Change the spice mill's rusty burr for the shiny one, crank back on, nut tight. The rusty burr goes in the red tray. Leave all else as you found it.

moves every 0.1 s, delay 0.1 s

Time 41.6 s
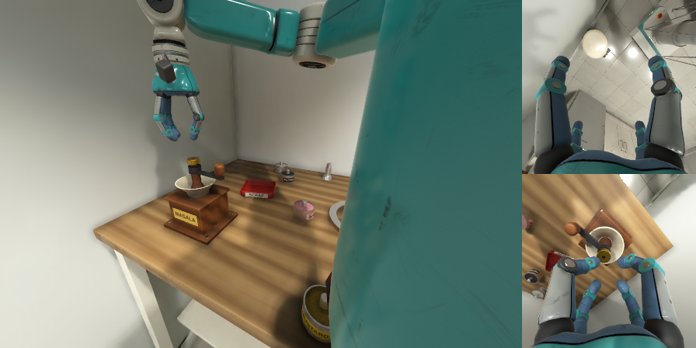C523 R460519348500600500416500554038t500474623i526500623m500526623r474500623e531472359 L384494156500600500552500585126t500573623i573500623m500427623r427500623e430451101 E441522

R509501510500507500500
R505500506500504500500
R503500503500502500500
hold
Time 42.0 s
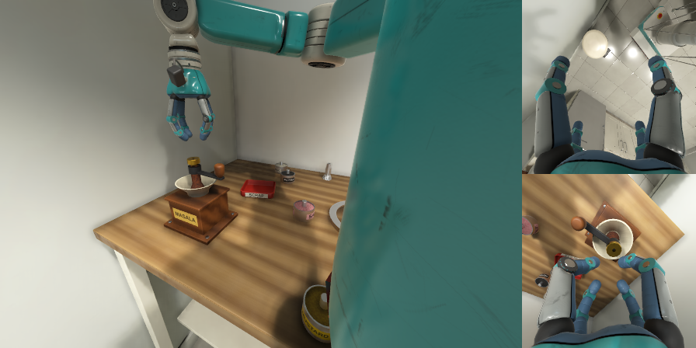C523 R462520351500600500419500558039t500474623i526500623m500526623r474500623e534472360 L384494156500600500552500585126t500573623i573500623m500427623r427500623e430451101 E441522

hold
hold
hold
hold
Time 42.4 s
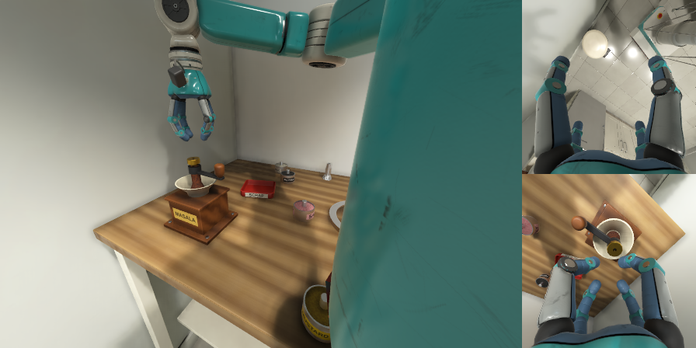C523 R462520351500600500419500558039t500474623i526500623m500526623r474500623e534472360 L384494156500600500552500585126t500573623i573500623m500427623r427500623e430452101 E441522

hold
R500497499
hold
hold
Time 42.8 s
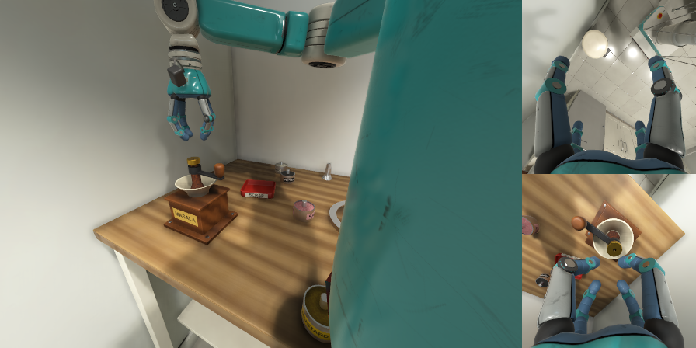C523 R462519351500600500419500558039t500474623i526500623m500526623r474500623e534472360 L384494156500600500552500585126t500573623i573500623m500427623r427500623e430451101 E441522

R501499500
hold
R501499500500504500500
R501499499500521500500
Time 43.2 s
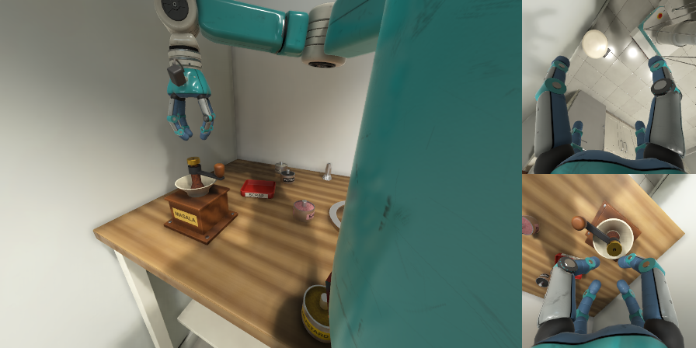C523 R462519351500600500420500560039t500474623i526500623m500526623r474500623e534472360 L384494156500600500552500585126t500573623i573500623m500427623r427500623e430451101 E441522

R501499499500539500500
R500498499500547500500
R500498498500550501500
R500499498500550501500
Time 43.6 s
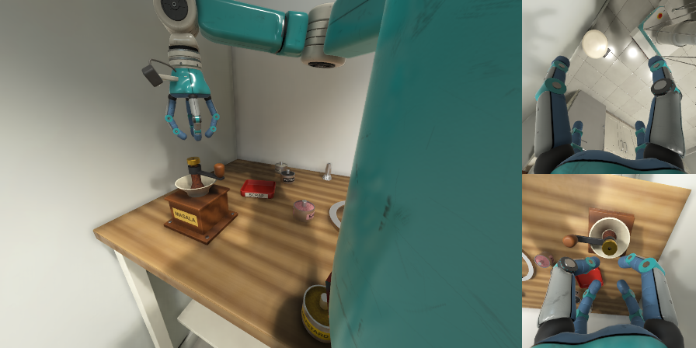C523 R462519350500600500481500598039t500474623i526500623m500526623r474500623e534472360 L384494156500600500552500585126t500573623i573500623m500427623r427500623e430451101 E441522

R500499499500550500500e501497500
R500499499500550500500
R500498499500550501500
R500499498500550501500
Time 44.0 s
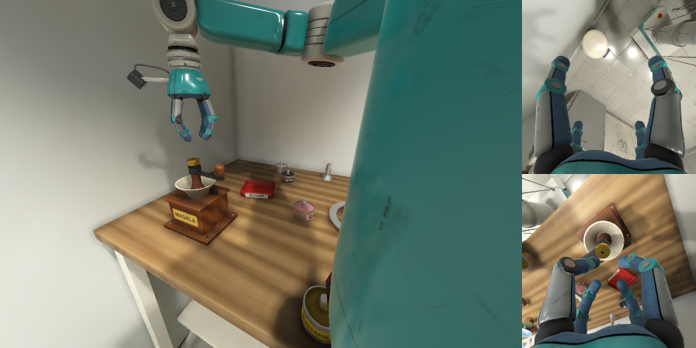C523 R461520350500600500553500585039t500474623i526500623m500526623r474500623e533472360 L384494156500600500552500585126t500573623i573500623m500427623r427500623e430451101 E441522

R500498499500547500500
R501499499500529500500
R501499499500511500500
hold
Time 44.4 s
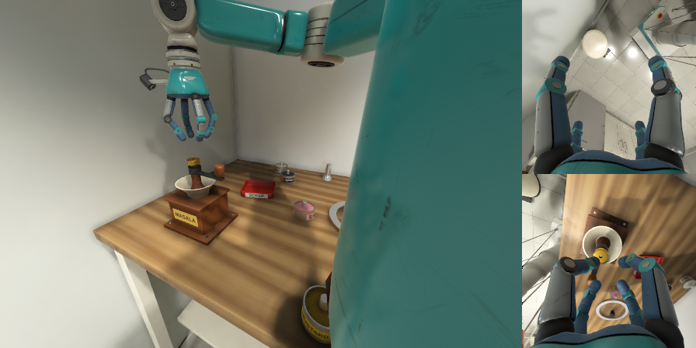C523 R462520350500600500579500561039t500474623i526500623m500526623r474500623e533472360 L384494156500600500552500585126t500573623i573500623m500427623r427500623e430451101 E441522

hold
hold
R499503497
R498509495
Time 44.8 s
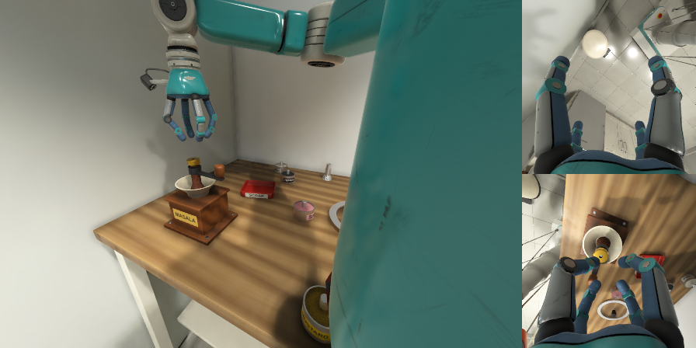C523 R461520349500600500579500561039t500474623i526500623m500526623r474500623e533472360 L384494156500600500552500585126t500573623i573500623m500427623r427500623e430451101 E441522

R498516492
R497520491e498507500
R498520493
R499517496
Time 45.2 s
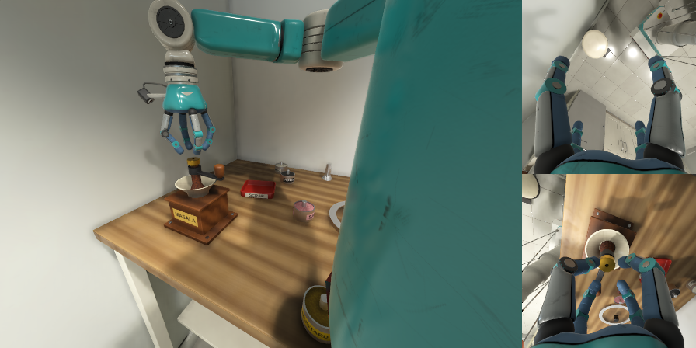C523 R460528346500600500579500562039t500474623i526500623m500526623r474500623e531475360 L384494156500600500552500585126t500573623i573500623m500427623r427500623e430451101 E441522

R500514499
R501509500
R501504500
hold
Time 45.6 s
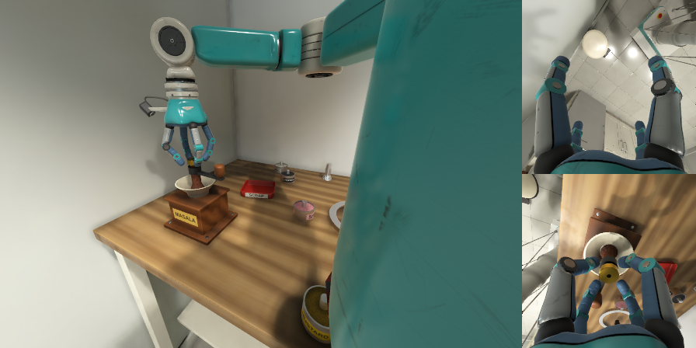C523 R460533346500600500579500562039t500474623i526500623m500526623r474500623e531477360 L384494156500600500552500585126t500573623i573500623m500427623r427500623e430451101 E441522

hold
hold
Rt500504500i496500500m500496500r504500500
hold
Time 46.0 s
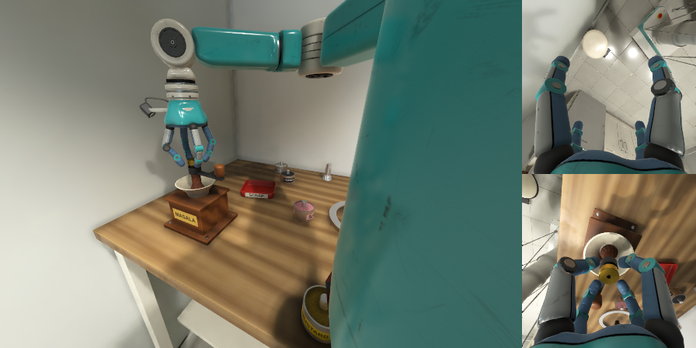C523 R460533346500600500579500562038t500474623i526500623m500526623r474500623e531477360 L384494156500600500552500585126t500573623i573500623m500427623r427500623e430451101 E441522

Rt500504500i495500500m500495500r505500500
Rt500504500i495500500m500495500r505500500
Rt500504500i495500500m500495500r505500500
Rt500504500i495500500m500495500r505500500
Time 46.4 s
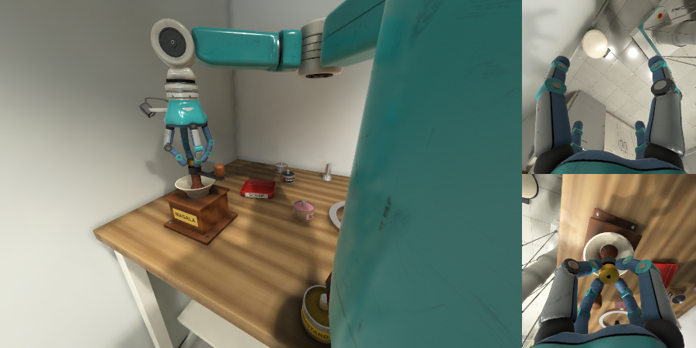C523 R460533346500600500579500562027t500480623i520500623m500520623r480500623e531477360 L384494156500600500552500585126t500573623i573500623m500427623r427500623e430451101 E441522

Ri497500500m500499500r501500500
Rt500508496i488500494m500488494r512500494
Rt500515491i477500486m500477486r523500486
Rt500521487i469500479m500469479r531500479
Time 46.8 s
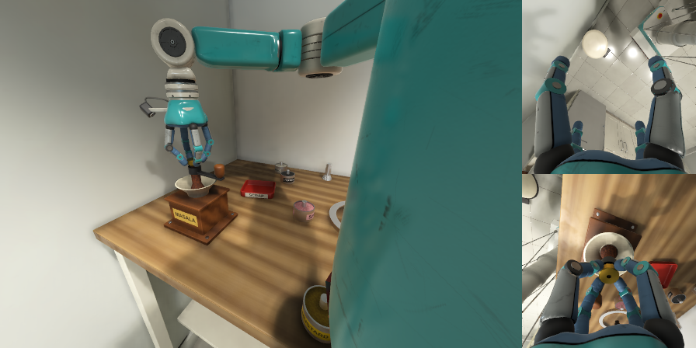C523 R460533346500600500579500562023t500482622i518500622m500518622r482500622e531477360 L384494156500600500552500585126t500573623i573500623m500427623r427500623e430451101 E441522

R500498499500497500500i471500481m500471481r530500481
R500498499500492500500r529500481
R500497499500482500500t500519489
R501497500500470500500
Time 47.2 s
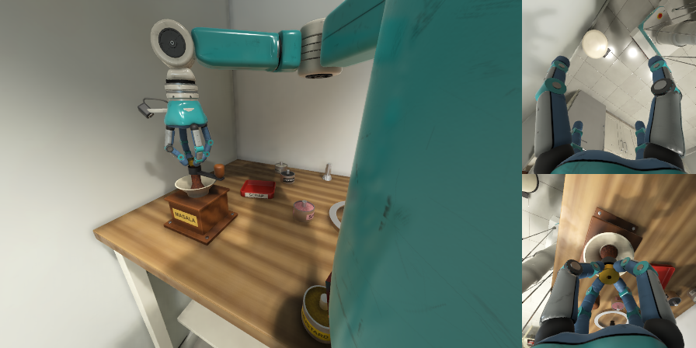C523 R460533346500600500569500572022t500482622i518500622m500518622r482500622e531478360 L384494156500600500552500585126t500573623i573500623m500427623r427500623e430451101 E441522

R501498500500459500500
R501498499500450500500
R500497499500445500500
R500498500500443500500e499498500
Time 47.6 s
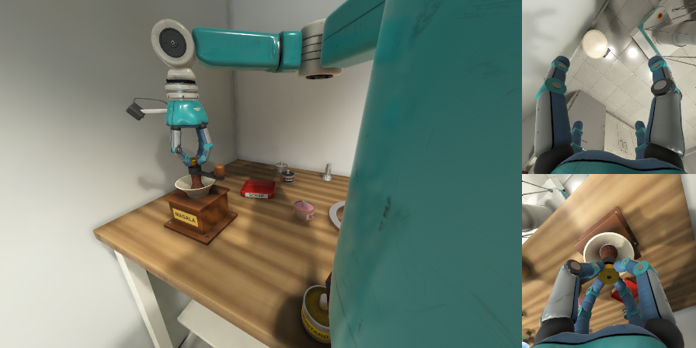C523 R460533346500600500497500600022t500482622i517500622m500518622r482500622e531478360 L384494156500600500552500585126t500573623i573500623m500427623r427500623e430451101 E441522

R500498500500443500500
R500497499501443500500
R500497500500444500500
R500498500500443499500
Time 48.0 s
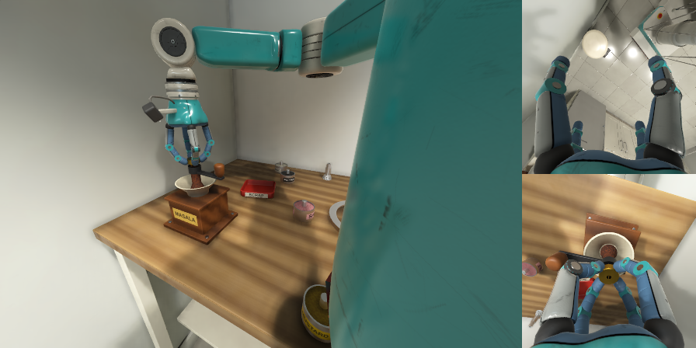C523 R460533346500600500431500572022t500482622i518500622m500518622r482500622e532477360 L384494156500600500552500585126t500573623i573500623m500427623r427500623e430451101 E441522

R500498499501443500500e499497500
R500497500501443500500 L500499499
R500497500500444500500
R500497500500443499500
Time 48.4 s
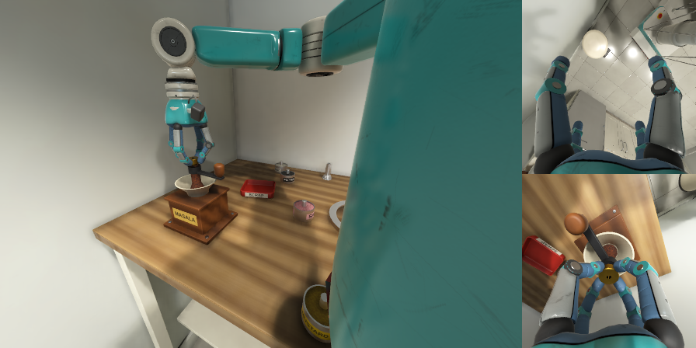C523 R460533346500600500400500497022t500482622i518500622m500518622r482500622e532477360 L384494156500600500552500585126t500573623i573500623m500427623r427500623e430452101 E441522

R500497500500443499500
R500497499501443500500
R500497499501443500500
R500497500500443500500e499496500
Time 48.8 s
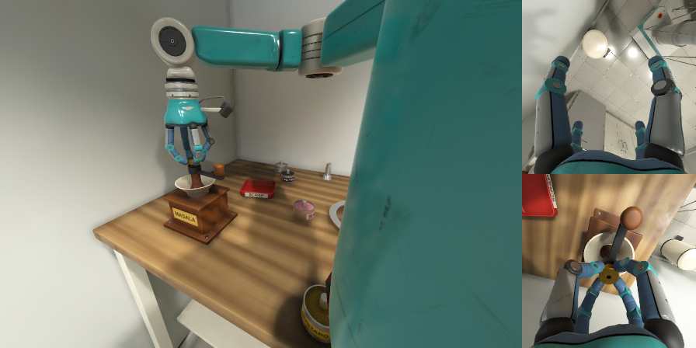C523 R460533346500600500435500424022t500482622i518500622m500518622r482500622e531477360 L384494156500600500552500585126t500573623i573500623m500427623r427500623e430452101 E441522

R500497500500443500500
R500497499500444500500
R500497499501443500500
R500497499501443500500
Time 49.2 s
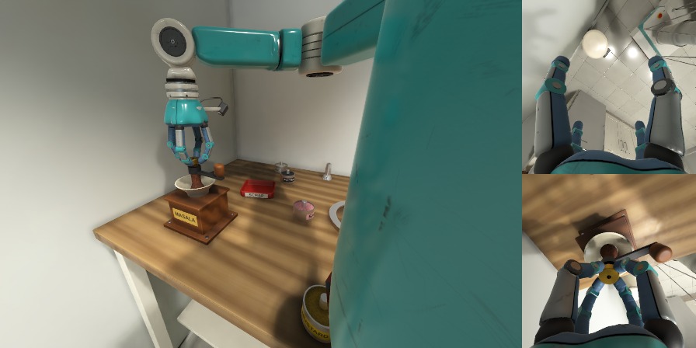C523 R460533346500600500514500401022t500482622i518500622m500518622r482500622e531477360 L384494156500600500552500585126t500573623i573500623m500427623r427500623e430451101 E441522

R500497499500444500500
R500497499500444500500
R500497499500443500500
R500497499501443500500e499497500
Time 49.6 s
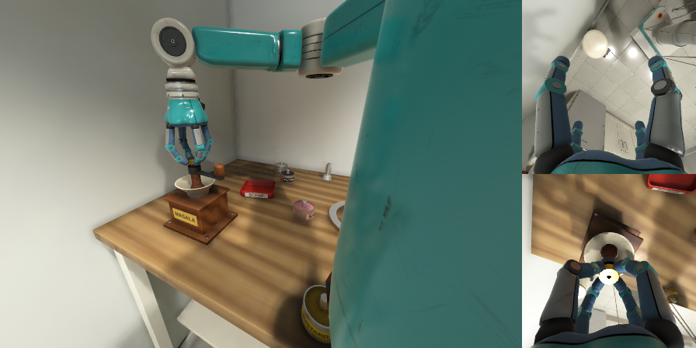C523 R460533346500600500583500444022t500482622i518500622m500518622r482500622e531478360 L384494156500600500552500585126t500573623i573500623m500427623r427500623e430451101 E441522

R500497499501456500500
R500497499500478500500
R500497499500494500500
hold
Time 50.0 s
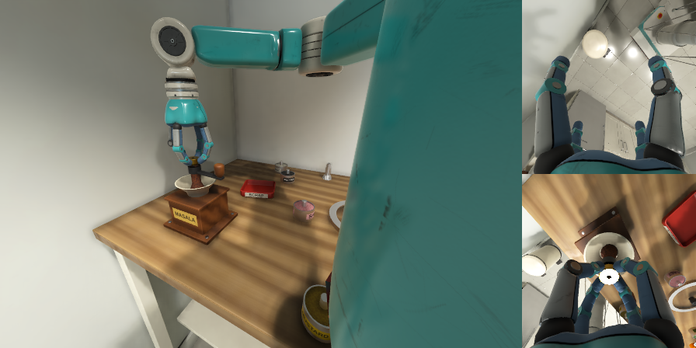C523 R460533346500600500598500481022t500482622i518500622m500518622r482500622e531477360 L384494156500600500552500585126t500573623i573500623m500427623r427500623e430451101 E441522

hold
Rt500510495i484500492m500484492r515500492
Rt500499500i499500500m500499500r501500500
Rt500498500i501500500m500501500r499500500
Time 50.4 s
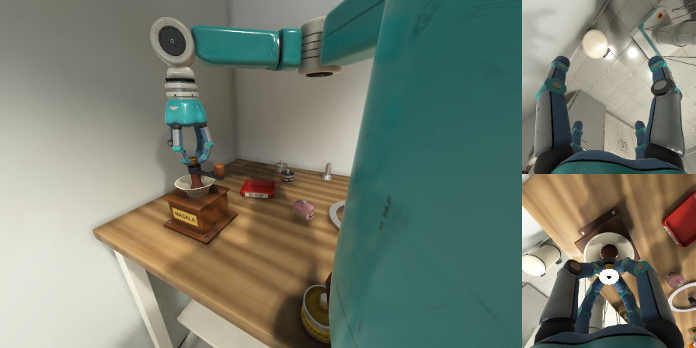C523 R460533346500600500598500481023t500482622i518500623m500519622r482500622e531477360 L384494156500600500552500585126t500573623i573500623m500427623r427500623e430451101 E441522

R501498500500504500500t500497500i502500500m500502500r498500500
R501499500500523500500
R501499500500543500500
R501499499500553500500t500501499i500500499m500500499r499500499
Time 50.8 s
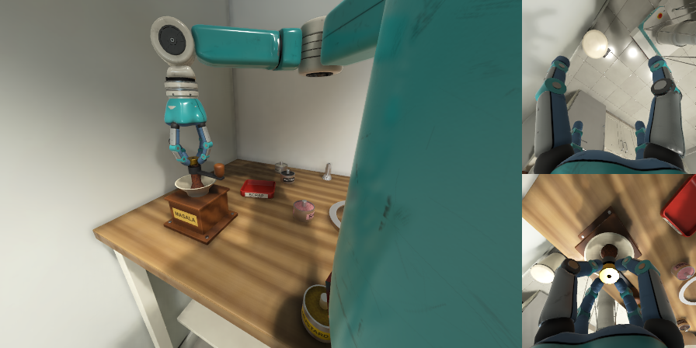C523 R460532346500600500581500442028t500479622i521500623m500521623r480500622e531477360 L384494156500600500552500585126t500573623i573500623m500427623r427500623e430452101 E441522

R501499499500555501500t500501500
R501499500500555501500e500499500
R501499500499556500500
R500499500499556500500
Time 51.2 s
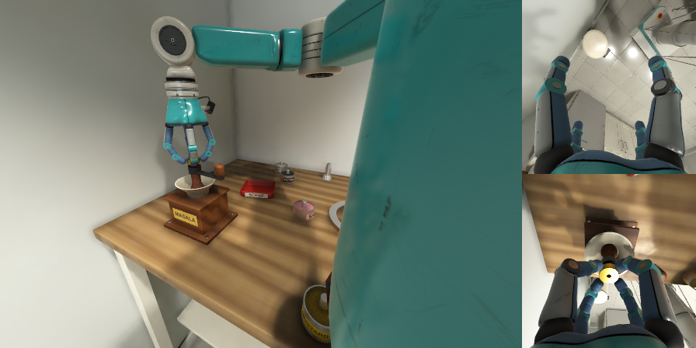C523 R460533346500600500512500401028t500479622i521500622m500521622r479500622e531477360 L384494156500600500552500585126t500573623i573500623m500427623r427500623e430451101 E441522

R500499499500556500500
R501499499500556500500e499498500
R501499500500555501500
R501498500500555501500
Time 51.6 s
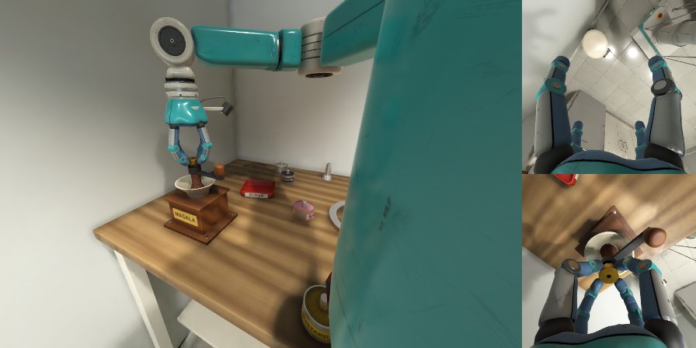C523 R460533346500600500444500417028t500479622i521500622m500521622r479500622e531477360 L384494156500600500552500585126t500573623i573500623m500427623r427500623e430451101 E441522

R501498499500556500500
R500499499500556500500
R500499500500556501500e499498500
R501499500500556501500
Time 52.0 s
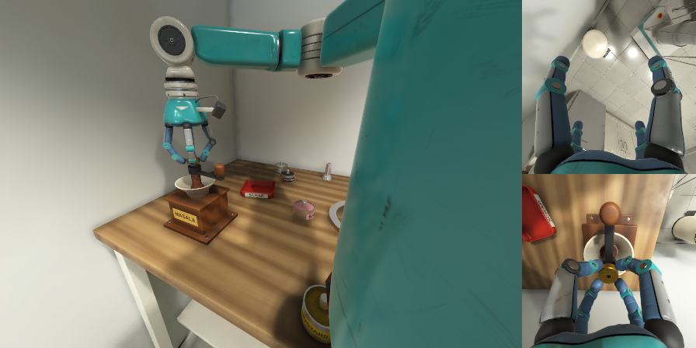C523 R460533346500600500401500485028t500479622i521500622m500521622r479500622e531477360 L384494156500600500552500585126t500573623i573500623m500427623r427500623e430451101 E441522

R501498500499556501500
R500499500499556500500
R500499500500556500500t500499500i501500501m500501501r499500501
R500499499500555500500e499499500
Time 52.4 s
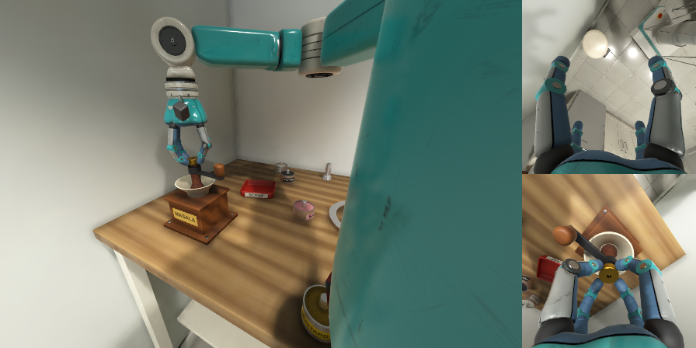C523 R460533346500600500429500570029t500479622i521500622m500521622r478500622e531477360 L384494156500600500552500585126t500573623i573500623m500427623r427500623e430451101 E441522

R501498499500555501500
R501498500500556501500i501500500
R501499500500556501500t500499500i501500500m500501500
R500499500500556500500t500498501r499500500
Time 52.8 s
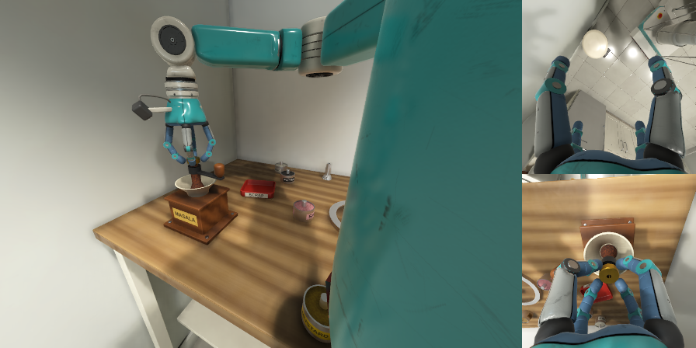C523 R460533346500600500493500600030t500478622i522500623m500522623r477500623e531477360 L384494156500600500552500585126t500573623i573500623m500427623r427500623e430451101 E441522

R500499499500556500500i501500500e499498500
R501499500500556501500m500501500
R501498500500552501500
R501499500500533500500
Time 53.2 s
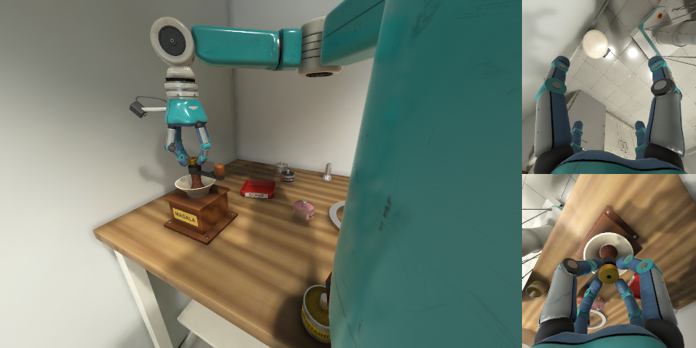C523 R460533346500600500567500574033t500477623i523500623m500523623r477500623e531477360 L384494156500600500552500585126t500573623i573500623m500427623r427500623e430451101 E441522

hold
R501499499500502500500
R501498499
hold
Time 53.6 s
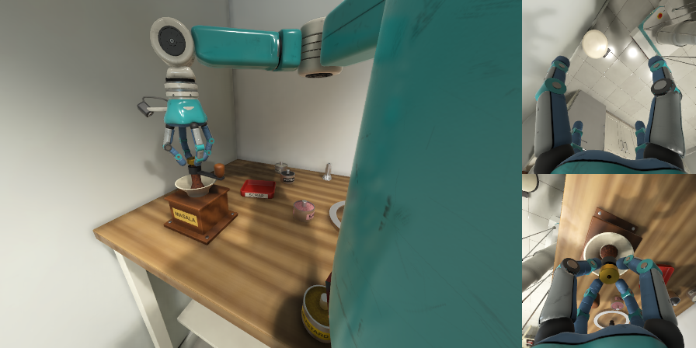C523 R460533346500600500575500567033t500477623i523500623m500523623r477500623e531477360 L384494156500600500552500585126t500573623i573500623m500427623r427500623e430451101 E441522

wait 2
Rt500505500i496500500m500496500r504500500
hold
Rt500505500i496500500m500496500
R500499500500496500500t500503500i495500500m500495500r504500500
